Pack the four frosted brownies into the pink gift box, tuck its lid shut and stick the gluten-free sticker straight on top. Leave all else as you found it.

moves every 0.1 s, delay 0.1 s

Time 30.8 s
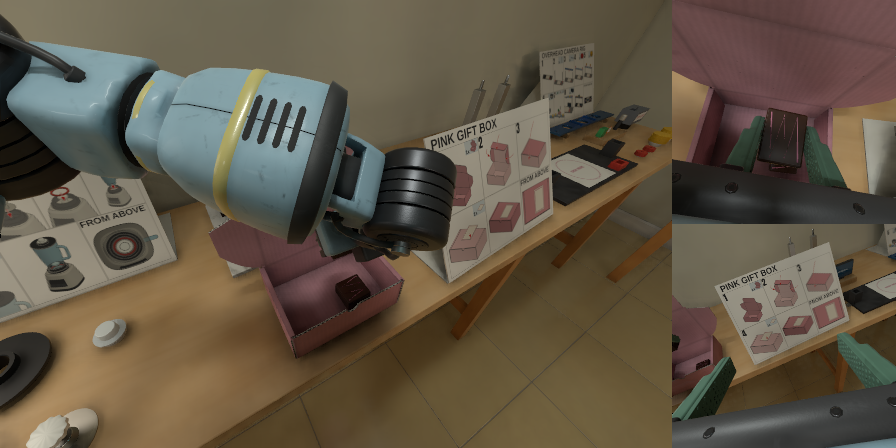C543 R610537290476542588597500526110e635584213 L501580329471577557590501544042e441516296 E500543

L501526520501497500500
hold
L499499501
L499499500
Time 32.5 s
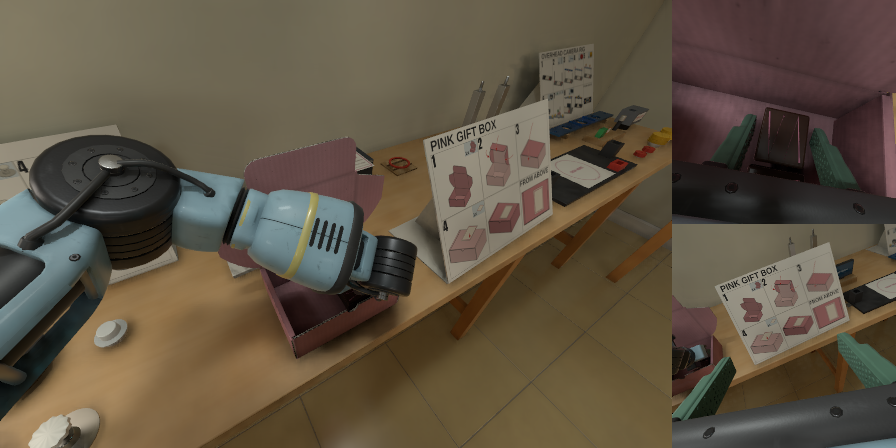C543 R610538290476542588597500526110e635585213 L501615338469576557588500548059e449538300 E500543

L500483500
L499464499500501500500
L496453496500502500500
L492452493499504500500
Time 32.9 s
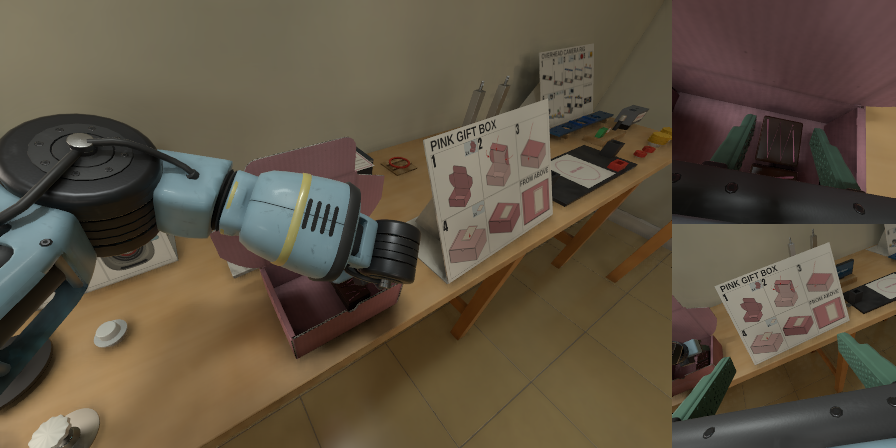C543 R610538290476542588597500526110e635585213 L501605338470576557588500547059e447533299 E500543

L488452490498506501500e476466494
L484453487498507501500e473467492
L482455484498508501500e469467489
L481456483498509501500e467470487
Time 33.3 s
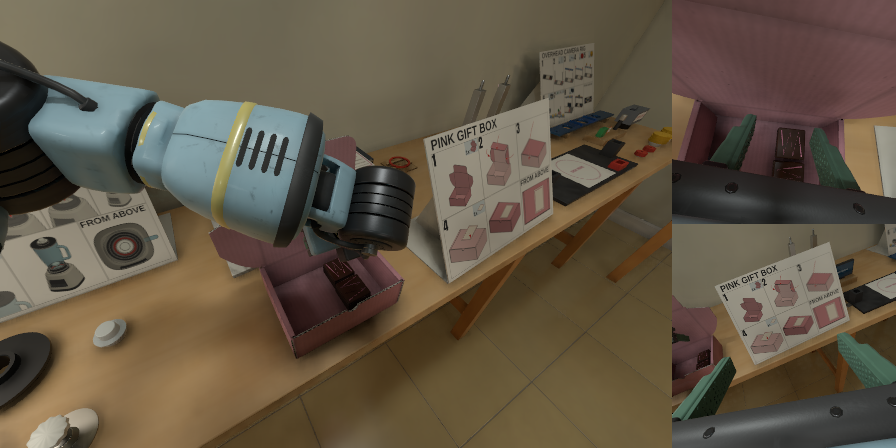C543 R610537290476542588597500526110e635584213 L495583333474577558592502539059e436519297 E500543

L480457482498509501500
L479457482498509501500
L478458481498509501500
L476459481497510501500
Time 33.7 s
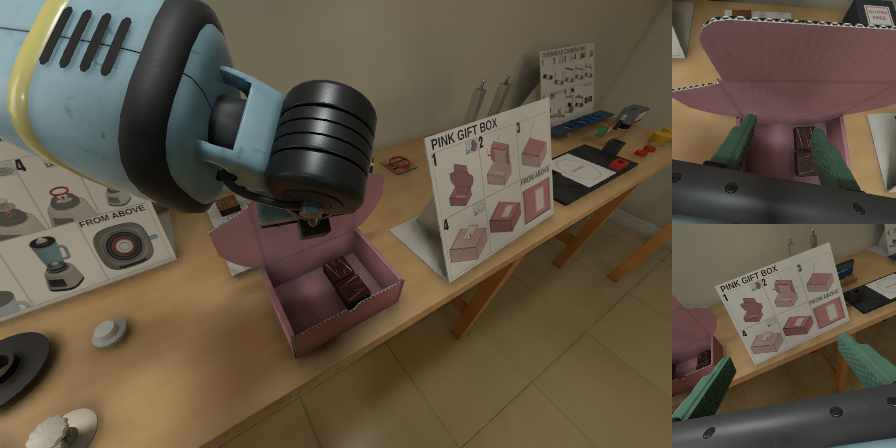C543 R610537290476542588597500526110e635584213 L487566326481578559596504527059e421507290 E500543

L475460484497511501500
L474460487497512500503e460488475
L472461491497514500500e457495475
L470464497498515500500e457511482
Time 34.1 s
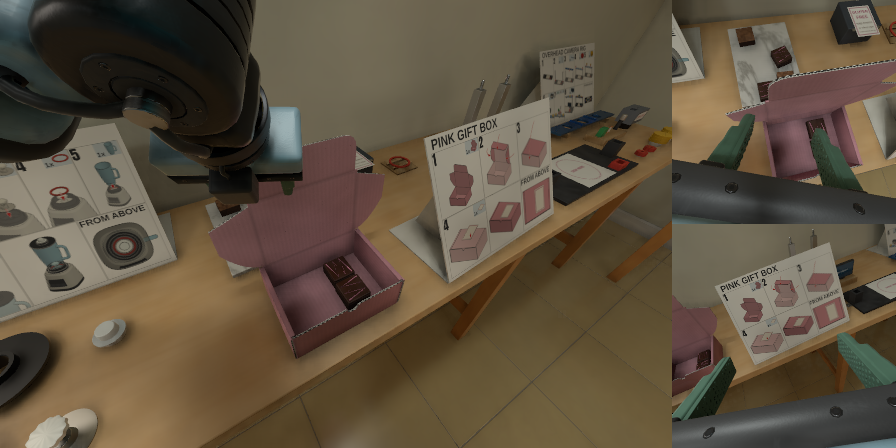C543 R610537290476542588597500526110e635584213 L475546318491581559600505507062e404500281 E500543

L469472508498516500500e460521486
L470482519498517500500e464522486
L473494530498518499500e471523489
L476506537499517499503
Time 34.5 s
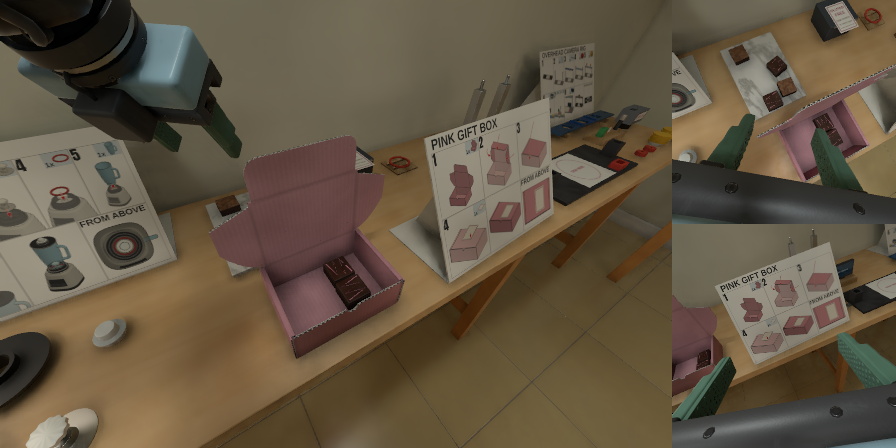C543 R610537290476542588597500526110e635584213 L462535323506582556598505482062e387507273 E500543

L480517541500516499500
L485525541500515498500
L489532538501513498500
L491536535502511498500
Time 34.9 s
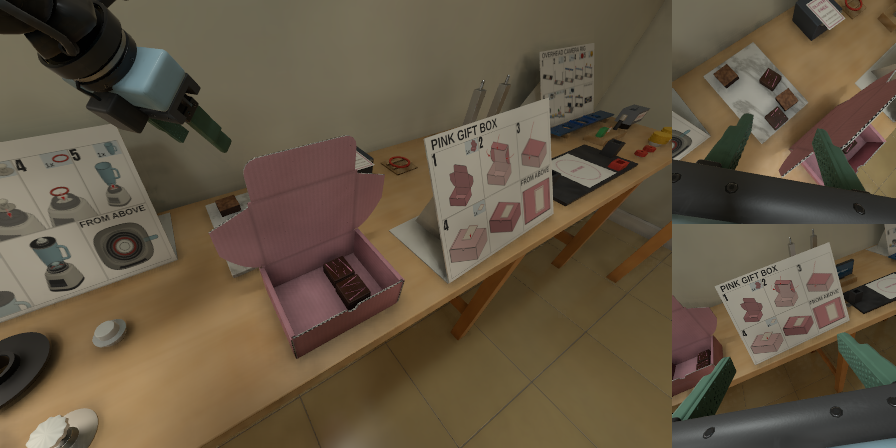C543 R610537290476542588597500526110e635584213 L454543341522583552591501459065e379519273 E500543

L495539532502510498500e498521505
L497541530502509498503
L499543527502508498500
L501544526502508499500
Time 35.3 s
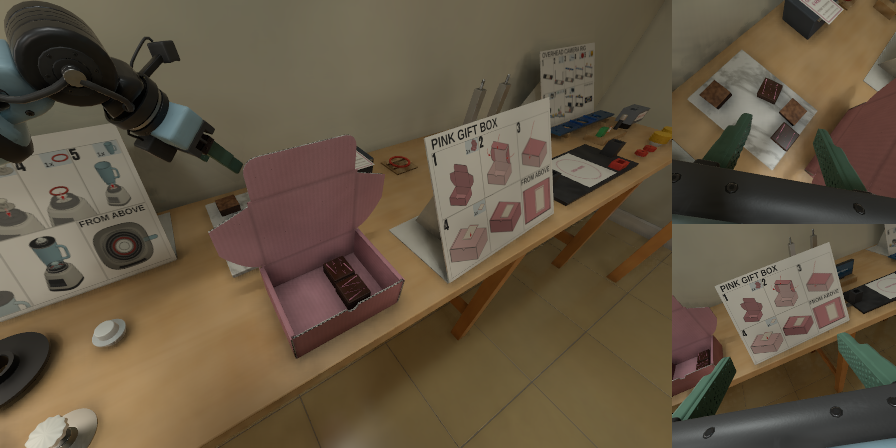C543 R610537290476542588597500526110e635584213 L452560355532581550584500446068e378529275 E500543

L502545526502507499500
L503545525502507498500
L503545524502507498500
L504545525503507499500e512521510
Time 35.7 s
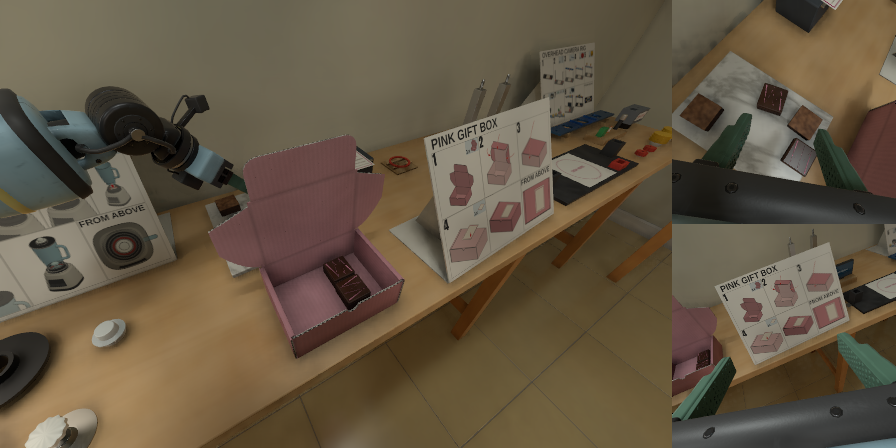C543 R610537290476542588597500526110e635584213 L453580366539579548578499437068e380539279 E500543

L506545525502508499500
L507541522502509499500
L505526513
L502508505
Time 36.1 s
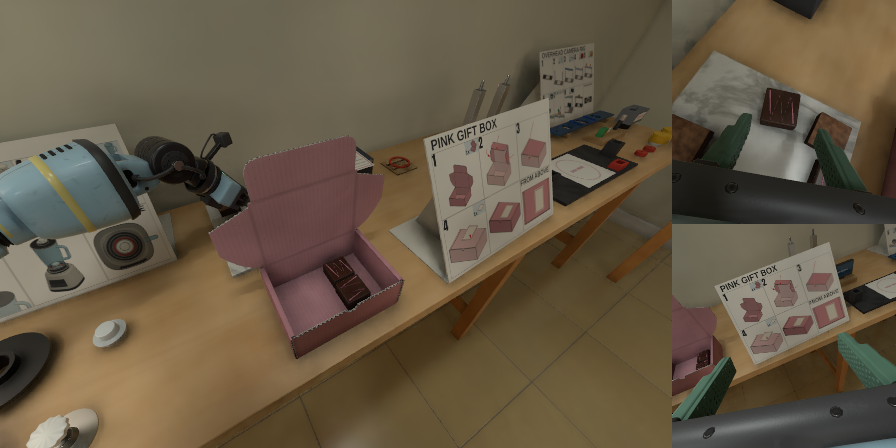C543 R610537290476542588597500526110e635584213 L455599375546577544570500428068e387550285 E500543

hold
L501500499
L502502501
L506510508500499500500
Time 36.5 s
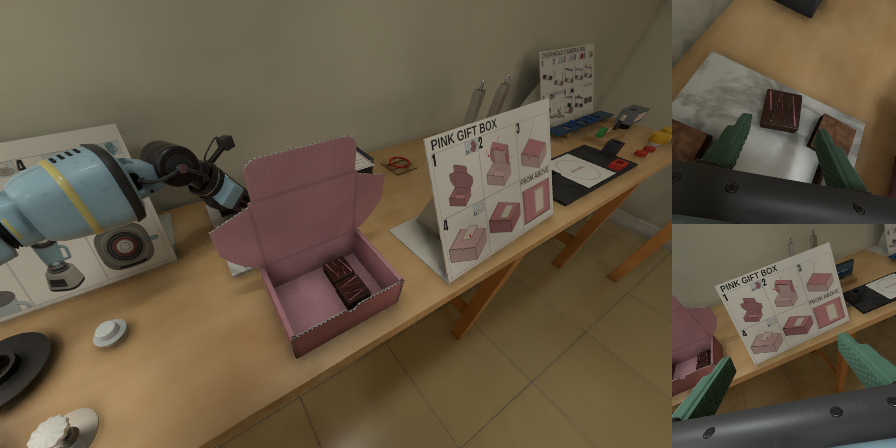C543 R610537290476542588597500526110e635584213 L455600376546577545570500428068e389551285 E500543

L511519514500498500500
L511521514500498500500
L510518512
L509516510
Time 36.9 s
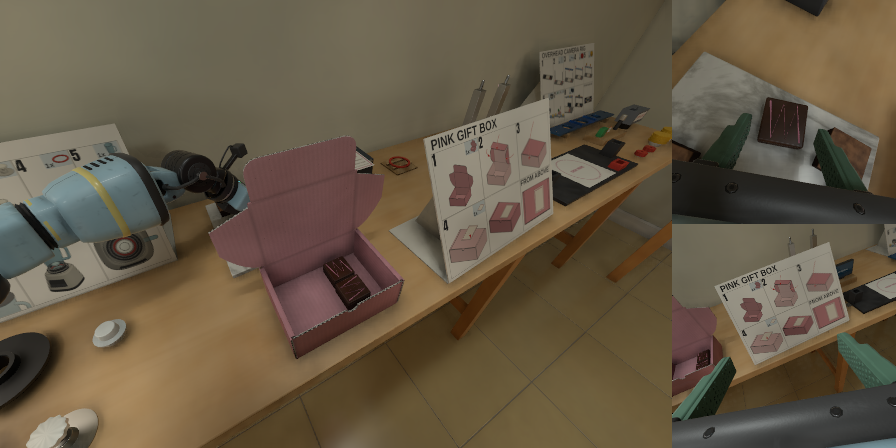C543 R610537290476542588597500526110e635584213 L459607381545577546571500430068e395555289 E500543

L508514509
L505509505
hold
hold
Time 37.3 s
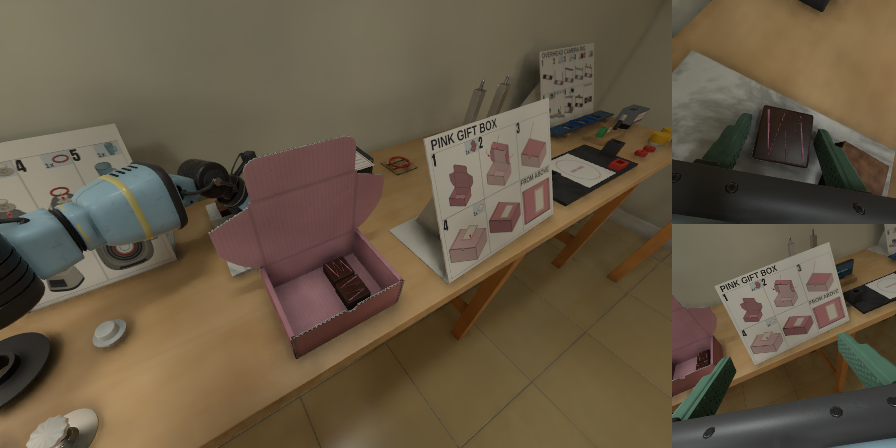C543 R610537290476542588597500526110e635584213 L462612384545576546571500430068e400558291 E500543

L499500500500500500478
L500500501
hold
hold
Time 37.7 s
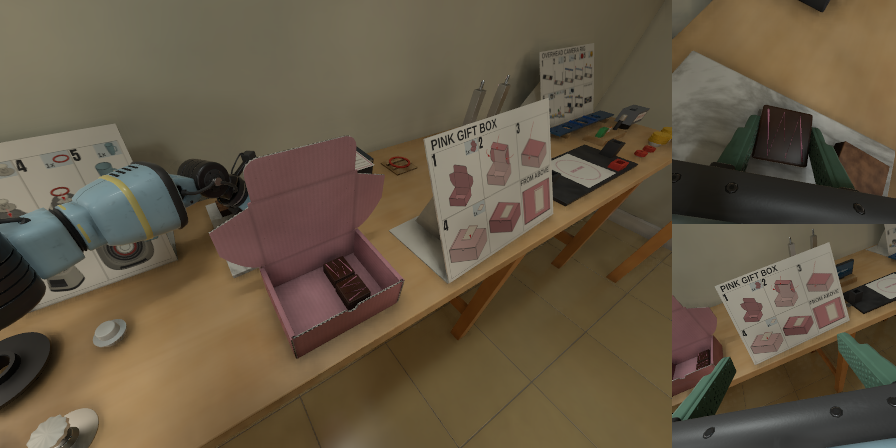C543 R610537290476542588597500526110e635584213 L462612384545576546571500430051e401558291 E500543

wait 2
L500500500500500500497
hold
L500500500500500500490
hold
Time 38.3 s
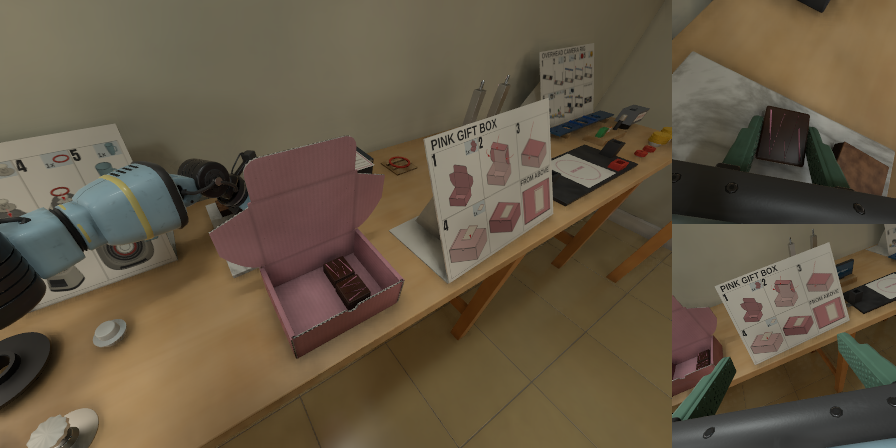C543 R610537290476542588597500526110e635584213 L462612384545576546571500430045e401558291 E500543

L500500500500500500504
hold
hold
L500500500500500500497
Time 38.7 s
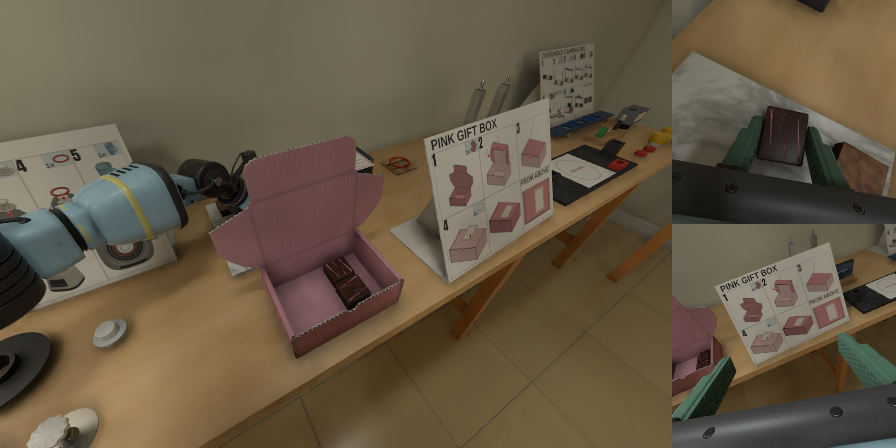C543 R610537290476542588597500526110e635584213 L462612384545576546571500430046e401558291 E500543

hold
L500500500500500500496
hold
L500497500
L500490500
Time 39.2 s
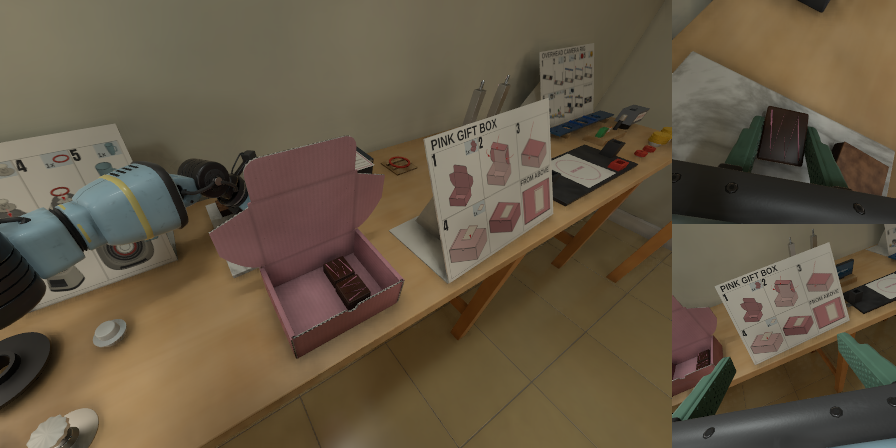C543 R610537290476542588597500526110e635584213 L462612384545577546571500430043e401558291 E500543

L501476498500499500500
L503461493500497500500
L504452489500495500500
L504450486500495500500
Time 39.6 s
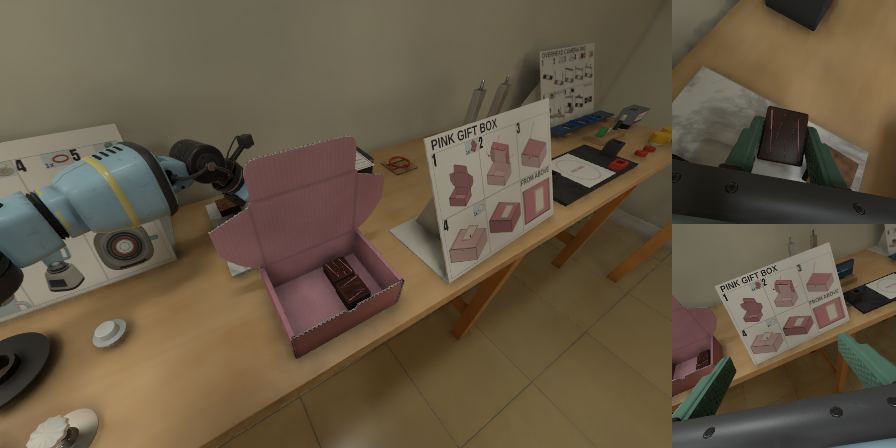C543 R610537290476542588597500526110e635584213 L463599382544576547573500432042e398553291 E500543

L505450485500496500500
L506450484500497500500
L506451484500497500500
L506451483499497499500e495474495
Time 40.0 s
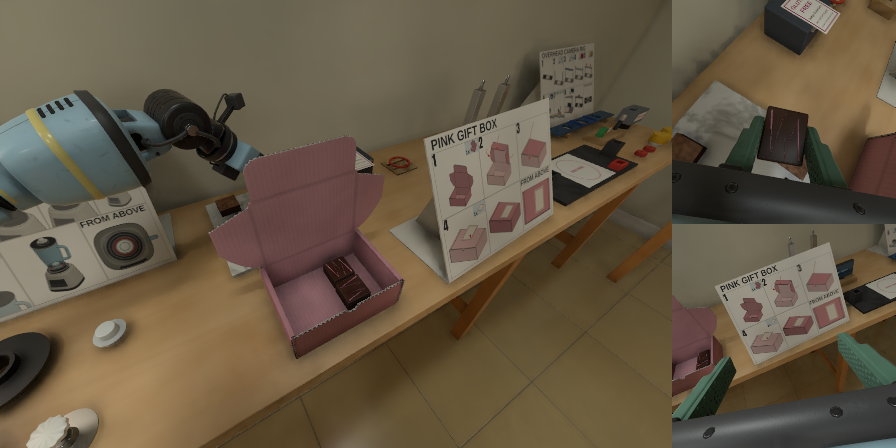C543 R610537290476542588597500526110e635584213 L465577376540576550577501437042e393542289 E500543

L506451483499497499500e497473495
L506451482500496500500e499474495
L507451481500496500500e501472495
L509453480500496500500
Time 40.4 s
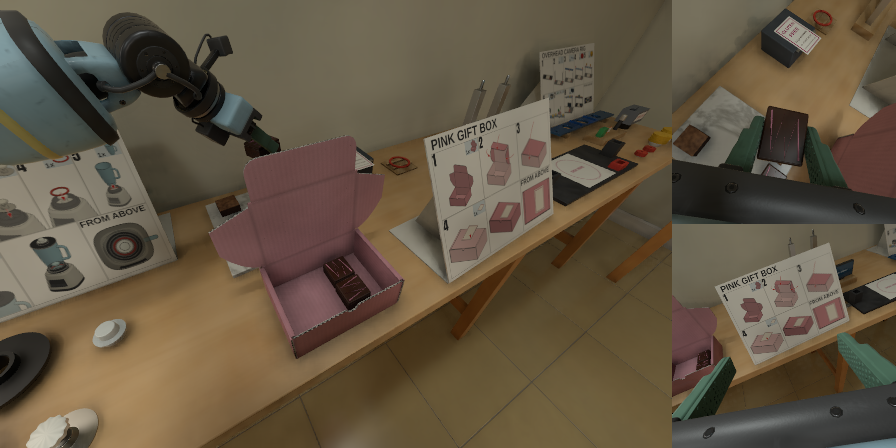C543 R610537290476542588597500526110e635584213 L468556368538576552581500441042e392530286 E500543

L511454478500495500500
L513457475500493500500
L516462472499490500500
L521467468499488500500
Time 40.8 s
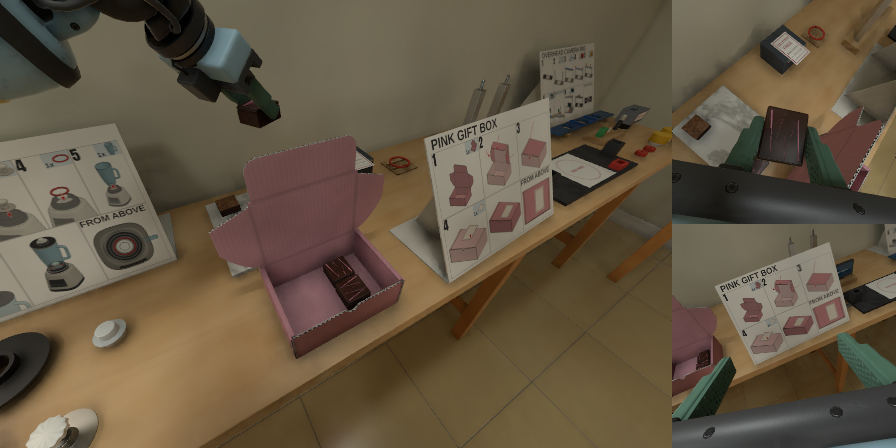C543 R610537290476542588597500526110e635584213 L472536358533576556586500449042e393519284 E500543

L525477466500486500500
L528490464500484500500
L530504465500482500500
L530514467500481500500e530480503
